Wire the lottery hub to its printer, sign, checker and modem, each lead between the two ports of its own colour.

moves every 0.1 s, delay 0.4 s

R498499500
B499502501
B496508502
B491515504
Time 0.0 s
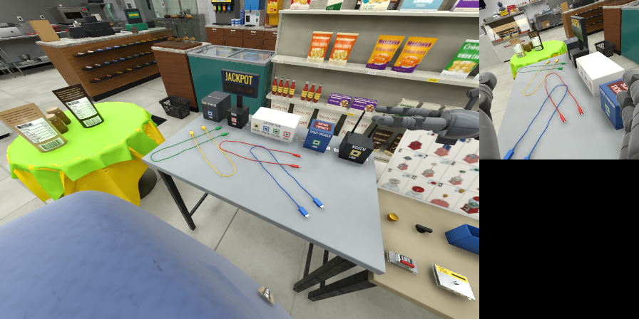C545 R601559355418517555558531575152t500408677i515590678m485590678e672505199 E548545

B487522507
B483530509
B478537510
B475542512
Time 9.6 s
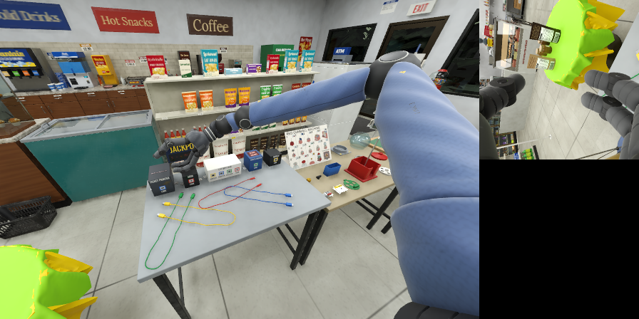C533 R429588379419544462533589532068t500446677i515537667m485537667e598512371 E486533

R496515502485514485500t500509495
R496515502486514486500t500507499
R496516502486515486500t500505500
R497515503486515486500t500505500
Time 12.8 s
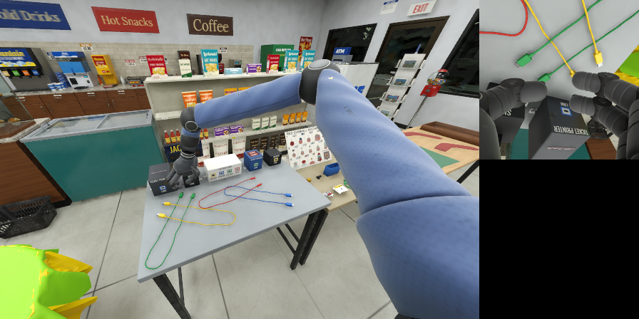C533 R429634398471596502430480432026t500475658i515523660m485523660e555517380 E486533

R501507503496523492500
R500507504496523492500e473502498
R500507503497522493500e473500497
R500507502498520494500e477506499
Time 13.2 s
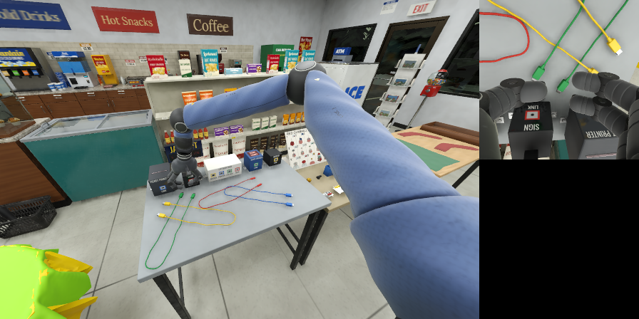C533 R430638400484599504408486462026t500475658i515523660m485523660e546518381 E486533

R500514504498513495500e483514501
R500522506499507497500e486517502
R499522505e492518503
R498514503e494512502
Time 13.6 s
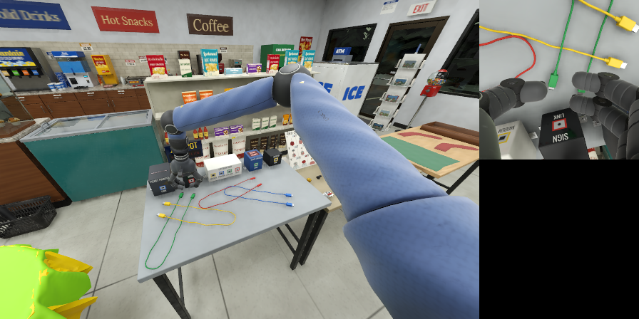C533 R431642402496600501400496500026t500475658i515523660m485523660e534520380 E486533

R498506500e497507501
hold
hold
hold
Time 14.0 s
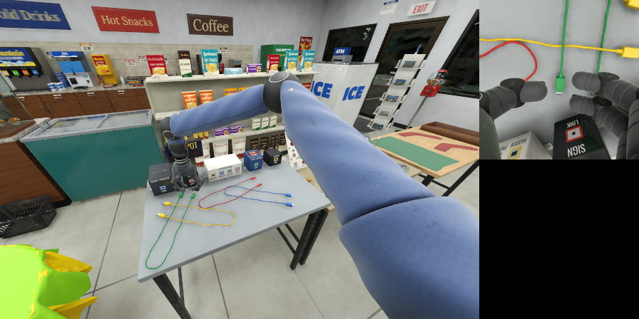C533 R431649404500600500401500510026t500475658i515523660m485523660e530525380 E486533

hold
hold
R498498498
hold
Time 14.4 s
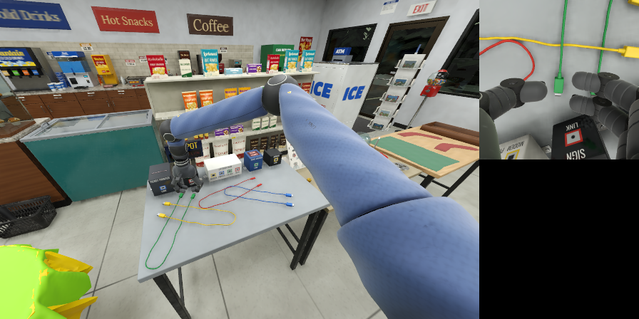C533 R431651404500600500401500510026t500475658i515523660m485523660e530526381 E486533

R499498498
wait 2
R499495499
R500492499
R501497498
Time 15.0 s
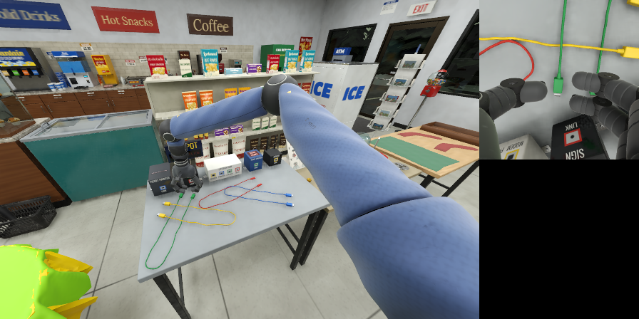C533 R431651404500600500401500510026t500475658i515523660m485523660e530526381 E486533

R502505497
hold
hold
hold
hold
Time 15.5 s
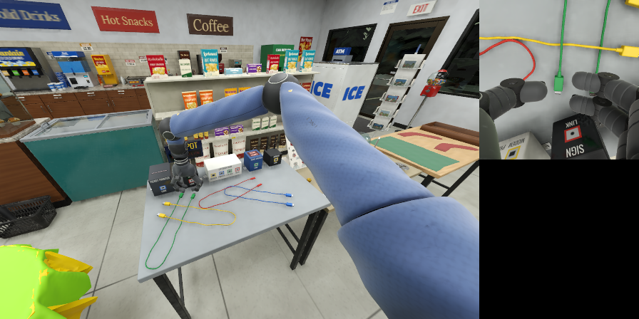C533 R431649404500600500401500510026t500475658i515523660m485523660e530525381 E486533

hold
R499495499
R499493499
R499497499
R500504498
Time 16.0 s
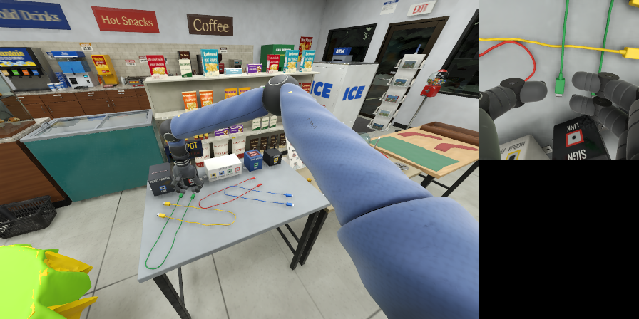C533 R431651404500600500401500510026t500475658i515523660m485523660e530526381 E486533

hold
R499501499
hold
hold
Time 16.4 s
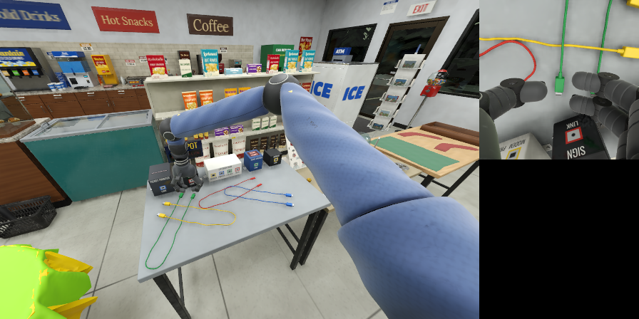C533 R431651404500600500401500510026t500475658i515523660m485523660e530526381 E486533

R500502502
R500507505
R499512507500501500500
R498515509
R499518508501501500500
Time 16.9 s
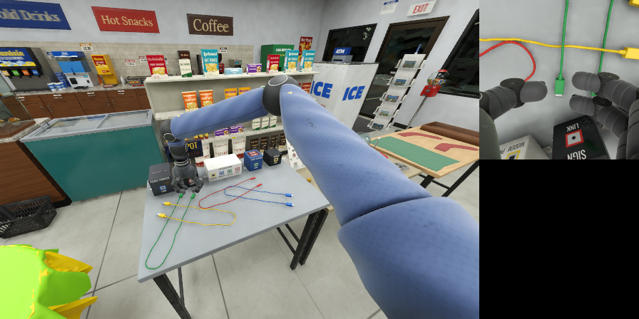C533 R431651404500600500401500510026t500475658i515523660m485523660e530526381 E486533

R500519507501501500500e496515502
R500519505e495512501
R499518502
R499516500
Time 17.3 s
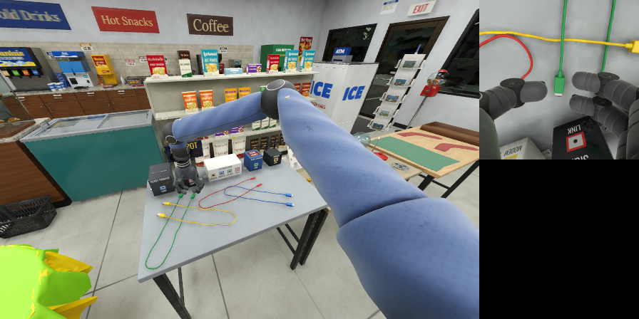C533 R431656407500600500401500511026t500475658i515523660m485523660e529530381 E486533

R500512499
R500507499
R499504499
hold
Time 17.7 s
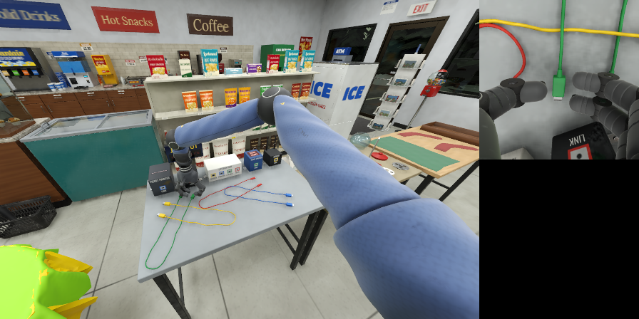C533 R431665410500600500401500512026t500475658i515523660m485523660e527535382 E486533

hold
R500499499
hold
hold
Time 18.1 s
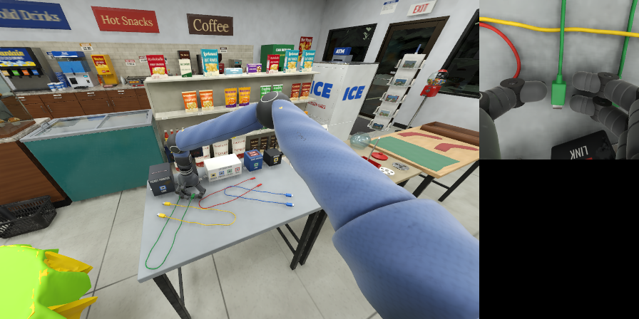C533 R431669410500600500401500512026t500475658i515523660m485523660e526538382 E486533

hold
R499500499500501500500
R499502499
R500503498500500500500
R500499499
hold
R499499499
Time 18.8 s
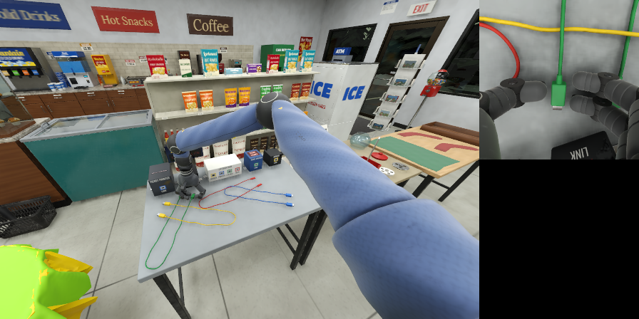C533 R431670410500600500401500513026t500475658i515523660m485523660e526539382 E486533

hold
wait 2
R499500497
R500501496
hold
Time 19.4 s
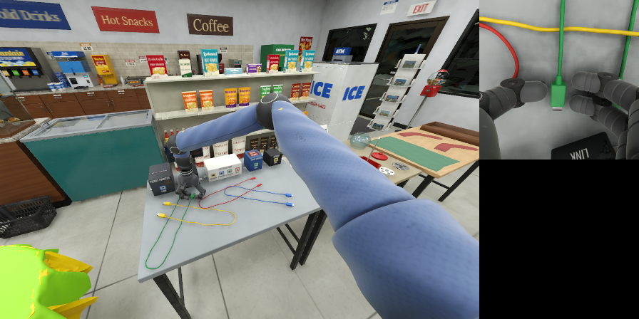C533 R431670410500600500401500512025t500475658i515523660m485523660e527539382 E486533

hold
hold
Rt500504500i500495500m500495500
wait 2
Rt500503500i500495500m500495500
Rt500503500
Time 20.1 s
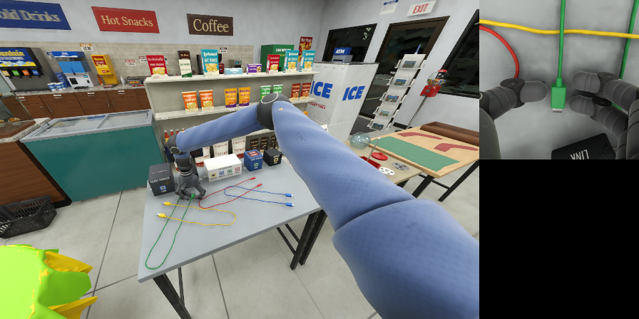C533 R431670410500600500401500512025t500475658i515523660m485523660e527539383 E486533

Ri500496500m500496500
Rt500498500i500496500m500501500
Ri500496500
Ri500496500
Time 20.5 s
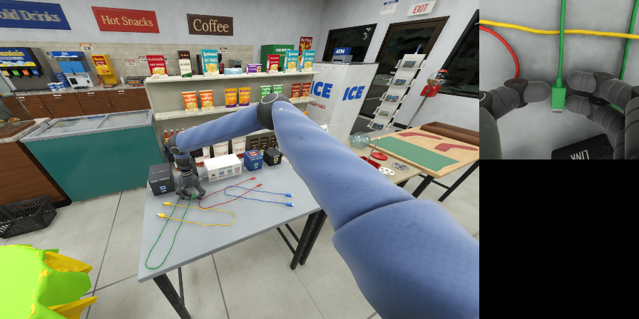C533 R431670410500600500401500512016t500479658i515518660m485518660e527539383 E486533

Ri500496501
Rt500499501i500496501m500501501
Ri500496501
Rt500506498i500498498m500497499
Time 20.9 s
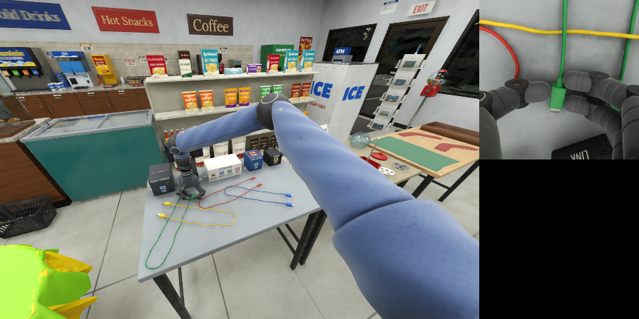C533 R431670410500600500401500512013t500479658i515513659m485516659e527539383 E486533

Rt500516492i500491494m500489494
Rt500524486i500485489m500482490
Rt500525485i500481488m500480489
hold
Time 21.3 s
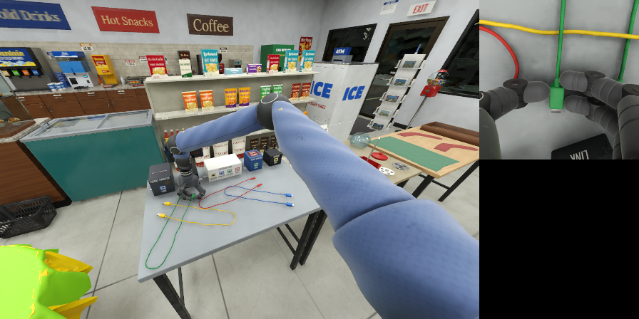C533 R431670410500600500401500512013t500478658i515509660m485517660e527539383 E486533

hold
Ri500480488m500479489
hold
hold
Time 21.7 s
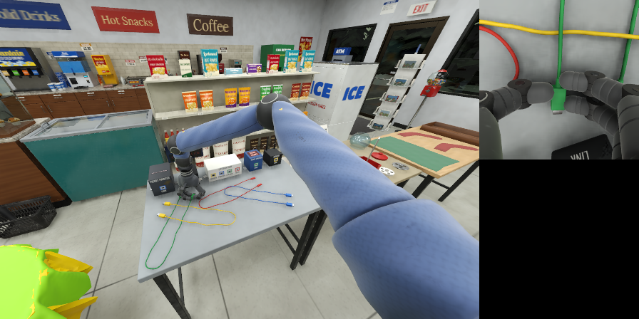C533 R431670410500600500401500512007t500483657i515509659m485516659e527539383 E486533

R499496498
R499491498
R499481499501499501500
R501471499502499502500
R506461499506497505500t500524485i500480488m500478488e527475500
R514457500511494509500e546472501
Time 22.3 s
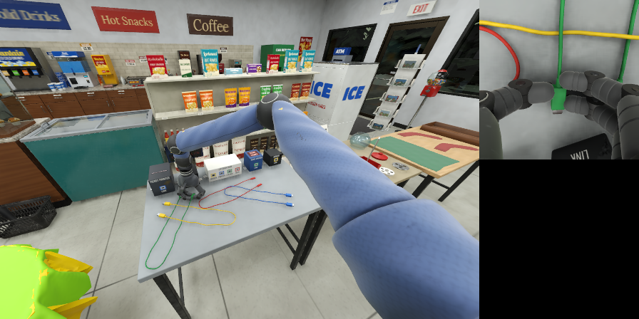C533 R431670409500600500401500512007t500483657i515509659m485516660e527539382 E486533

R529464503515492511500e566475500
R543476506517491511500
R551488508516491508500t500524483i500479487
R556496510514490505500e576499493
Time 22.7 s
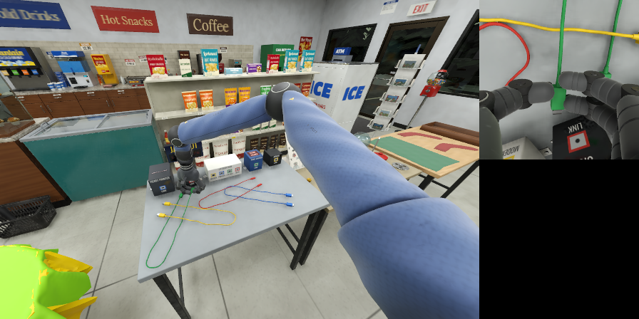C533 R434654410492599510401491507006t500483658i515509659m485516660e540528382 E486533

R556501511509489501500e566502491
R558500512505488498500e559500488
R558499512498488494500e549496487
R557499514491489492500e536497489
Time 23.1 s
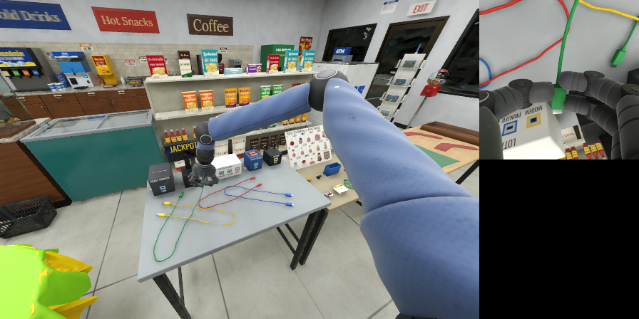C533 R451647414478593529402480491006t500484658i515509659m485516661e564523382 E486533

R551503519486490491500e519499494
R542509526483491491500e500503501
R521517533482492493500e472510511
R500522537483493494500
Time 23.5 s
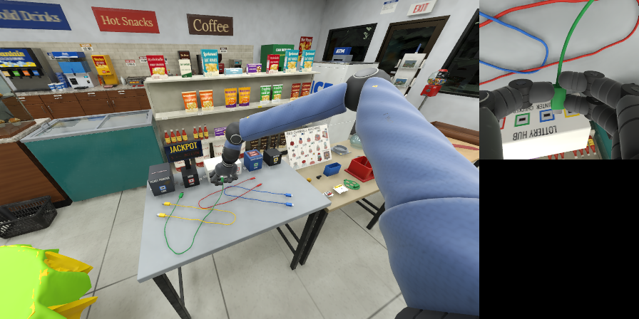C533 R476648419477593527405484474006t500484658i515509659m485516661e590522377 E486533

R489519535489496496500
R487513528495498498500
R491505519
R494500511
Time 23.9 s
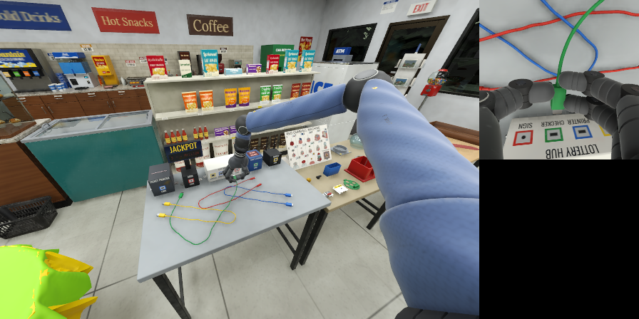C533 R490655433486599498408486463006t500484658i515509659m485516661e584524379 E486533

R497498505
hold
R498499499
hold
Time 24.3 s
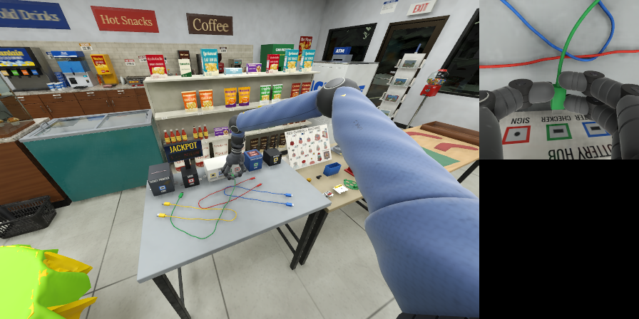C533 R487659443487599493409486462006t500484658i515509659m485516661e574529381 E486533

hold
R497497502497500502500
R495497506495499504500
R495498508496499503500
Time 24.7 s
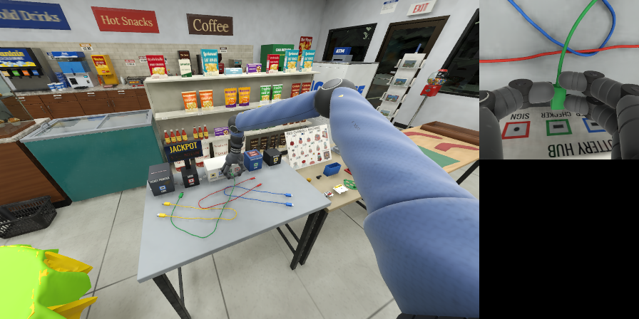C533 R486659443488599493408486462006t500484658i515509659m485516661e573529382 E486533

R495498508
R496498506
R498498503
R498498502
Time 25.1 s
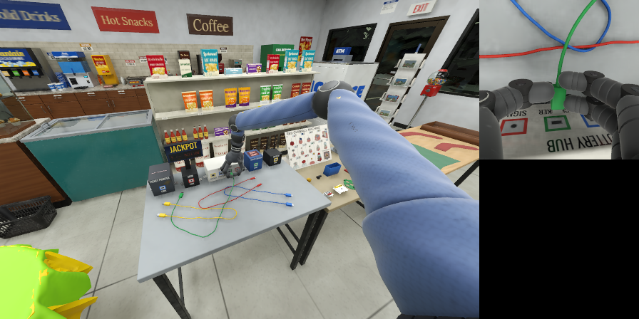C533 R485659445484598488409481462006t500484658i515509659m485516661e572530382 E486533

R498498504e489503502
R497499505e488503502
R497498505e489504502
R497498506e489505502
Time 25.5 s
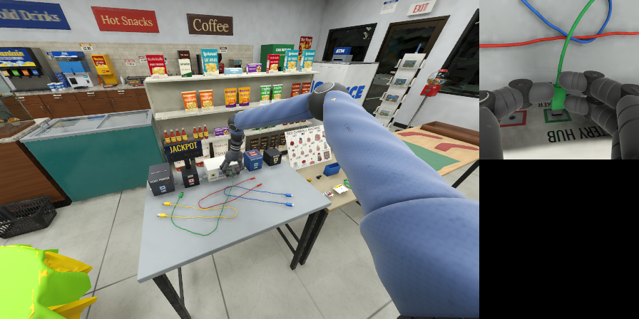C533 R484659448484598488409480462006t500484658i515509659m485516661e569531383 E486533

R497498507e489505502
R497499508e489505502
R497498509
R497498508
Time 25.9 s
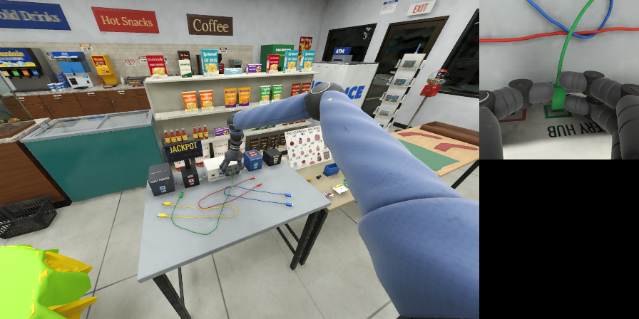C533 R483659450484598487409480462006t500484658i515508659m485516661e566531383 E486533

hold
R498498504
R499498501
R499498500
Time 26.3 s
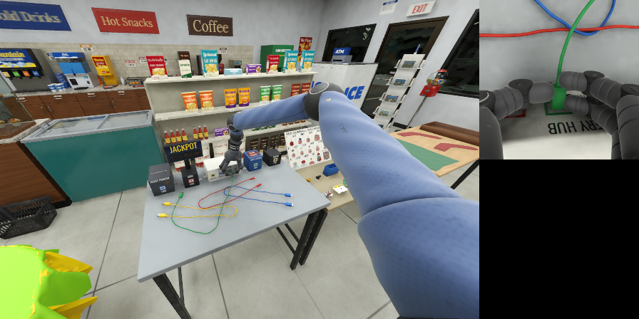C533 R483660451484598489410480460006t500484658i515508659m485516661e565532384 E486533

hold
hold
R500498498
R500498496
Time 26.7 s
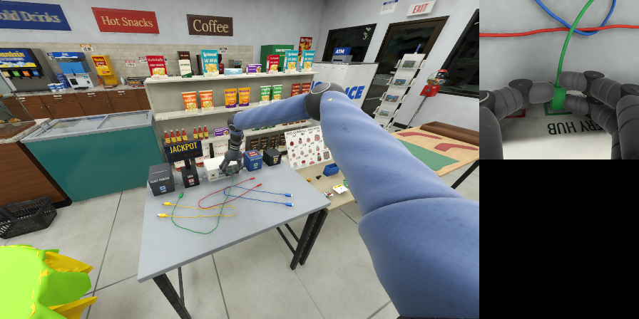C533 R483660451483598489410480461006t500483658i515508659m485516661e567532383 E486533

hold
hold
R500498497
hold
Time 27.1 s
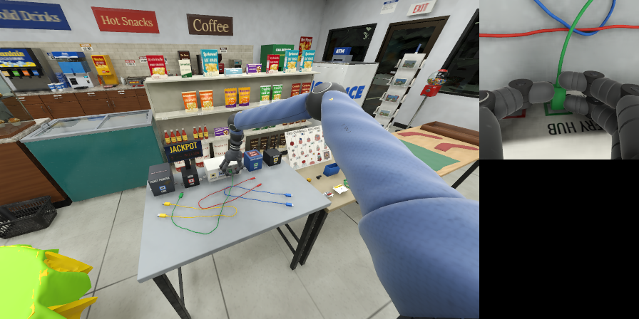C533 R483659450483598489410480461006t500484658i515508659m485516661e567531383 E486533

hold
R499498500
R499498502
hold
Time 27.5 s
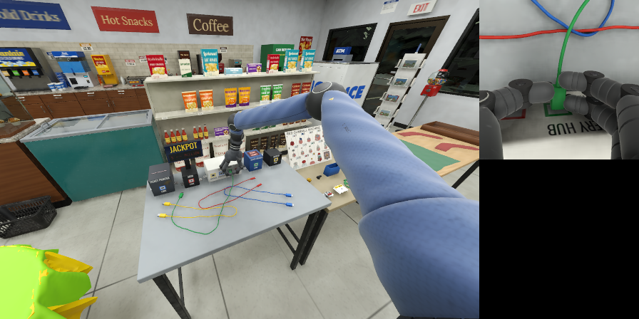C533 R483659449484598488410480462006t500483658i515508659m485516661e567531383 E486533

hold
R499498501
R499498500t500518488i500487492m500484490
Rt500503497i500503498m500497496
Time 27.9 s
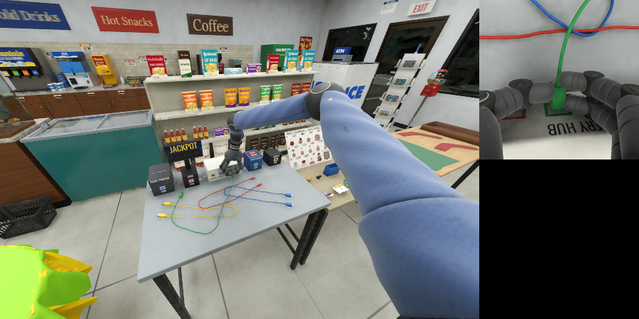C533 R483659450484598488410480462006t500483658i515508659m485516661e566531383 E486533

Rt500493500i500514501m500506499
R500495499t500491501i500515501m500508499
R500490498t500491502i500514502m500508500
R501482496500503500500t500495501i500506501
